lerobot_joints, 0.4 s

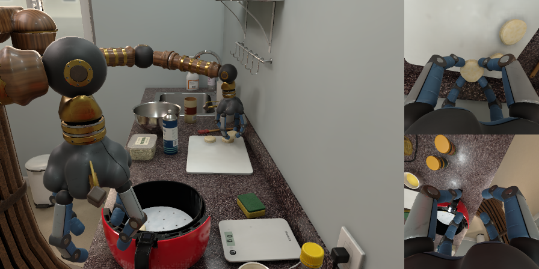R joints 65 100 -83 102 101 -95 -132, 658 -401 1199, 0 0 -100, -99 17 0, 72, tips 0 -45 179, 46 0 179, 0 46 178, -46 0 179. L joints 60 87 -95 74 85 -79 -6, 778 559 1002, 10 3 -99, -93 36 -8, 49, tips 0 35 179, 35 0 179, 0 -34 179, -35 0 178. Torso joints 377. Base. Camera 908 -778 1567, -18 90 -40, 98 20 2
{"right_j1.pos": 65.1, "right_j2.pos": 100.2, "right_j3.pos": -82.6, "right_j4.pos": 101.9, "right_j5.pos": 101.4, "right_j6.pos": -94.7, "right_j7.pos": -132.5, "right_grip.pos": 37, "right_thumb_x.pos": 0.0, "right_thumb_y.pos": -45.4, "right_thumb_z.pos": 178.8, "right_index_x.pos": 45.6, "right_index_y.pos": 0.0, "right_index_z.pos": 178.8, "right_middle_x.pos": 0.1, "right_middle_y.pos": 45.8, "right_middle_z.pos": 178.4, "right_ring_x.pos": -45.7, "right_ring_y.pos": 0.1, "right_ring_z.pos": 178.6, "left_j1.pos": 60.4, "left_j2.pos": 86.9, "left_j3.pos": -94.9, "left_j4.pos": 74.3, "left_j5.pos": 85.1, "left_j6.pos": -79.1, "left_j7.pos": -6.3, "left_grip.pos": 25, "left_thumb_x.pos": 0.0, "left_thumb_y.pos": 34.7, "left_thumb_z.pos": 178.8, "left_index_x.pos": 34.7, "left_index_y.pos": 0.0, "left_index_z.pos": 179.0, "left_middle_x.pos": 0.1, "left_middle_y.pos": -34.1, "left_middle_z.pos": 178.7, "left_ring_x.pos": -35.2, "left_ring_y.pos": 0.2, "left_ring_z.pos": 178.4, "t1.pos": 377.2, "forward.pos": 0.0, "left.pos": 0.0, "turn_left.pos": 0.0}

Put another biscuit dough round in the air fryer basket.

{"right_j1.pos": 65.2, "right_j2.pos": 100.2, "right_j3.pos": -82.6, "right_j4.pos": 101.9, "right_j5.pos": 101.4, "right_j6.pos": -94.7, "right_j7.pos": -132.5, "right_grip.pos": 37, "right_thumb_x.pos": 0.0, "right_thumb_y.pos": -45.5, "right_thumb_z.pos": 178.8, "right_index_x.pos": 45.4, "right_index_y.pos": 0.0, "right_index_z.pos": 178.8, "right_middle_x.pos": 0.1, "right_middle_y.pos": 45.9, "right_middle_z.pos": 178.4, "right_ring_x.pos": -45.8, "right_ring_y.pos": 0.1, "right_ring_z.pos": 178.6, "left_j1.pos": 60.7, "left_j2.pos": 87.6, "left_j3.pos": -94.1, "left_j4.pos": 75.4, "left_j5.pos": 85.3, "left_j6.pos": -80.0, "left_j7.pos": -5.7, "left_grip.pos": 24, "left_thumb_x.pos": 0.0, "left_thumb_y.pos": 34.3, "left_thumb_z.pos": 178.7, "left_index_x.pos": 33.9, "left_index_y.pos": 0.0, "left_index_z.pos": 178.7, "left_middle_x.pos": 0.1, "left_middle_y.pos": -32.9, "left_middle_z.pos": 178.3, "left_ring_x.pos": -34.6, "left_ring_y.pos": 0.1, "left_ring_z.pos": 178.9, "t1.pos": 377.2, "forward.pos": 0.2, "left.pos": 0.0, "turn_left.pos": 0.0}
